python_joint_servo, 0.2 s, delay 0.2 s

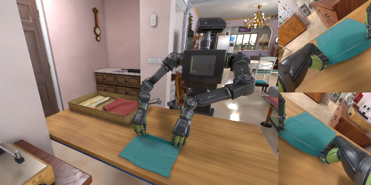R joints 35 35 -36 82 36 -57 28, 595 -243 821, 4 14 -99, 100 1 4, 2, tips 15 33 125, 20 49 125, 4 50 125, -13 47 122, -27 49 110. L joints 73 4 -101 64 39 -52 84, 600 -59 823, 4 -13 -99, -100 3 -4, 0, tips 16 -35 125, 21 -49 125, 4 -50 125, -13 -47 122, -28 -49 110. Torso joints 446. Base. Camera 1214 57 1295, -84 -44 -31, -46 89 -1
right.servo_j([0.614, 0.609, -0.631, 1.439, 0.627, -0.991, 0.495])
right.gripper.move(0.002)
right.move_thumb(0.015, 0.033, 0.125)
right.move_index(0.020, 0.049, 0.125)
right.move_middle(0.004, 0.050, 0.125)
right.move_ring(-0.013, 0.047, 0.122)
right.move_little(-0.027, 0.049, 0.110)
left.servo_j([1.267, 0.077, -1.758, 1.120, 0.674, -0.910, 1.465])
left.gripper.move(0.000)
left.move_thumb(0.016, -0.035, 0.125)
left.move_index(0.021, -0.049, 0.125)
left.move_middle(0.004, -0.050, 0.125)
left.move_ring(-0.013, -0.047, 0.122)
left.move_little(-0.028, -0.049, 0.110)
torso.move(0.446)
base.move(0.000, 0.000, 0.000)

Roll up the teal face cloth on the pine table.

right.servo_j([0.640, 0.637, -0.620, 1.545, 0.636, -1.090, 0.524])
right.gripper.move(0.000)
right.move_thumb(0.016, 0.052, 0.119)
right.move_index(0.020, 0.042, 0.122)
right.move_middle(0.004, 0.045, 0.123)
right.move_ring(-0.013, 0.047, 0.121)
left.servo_j([1.324, 0.141, -1.721, 1.273, 0.693, -1.019, 1.488])
left.move_thumb(0.017, -0.055, 0.118)
left.move_index(0.020, -0.041, 0.122)
left.move_middle(0.005, -0.047, 0.123)
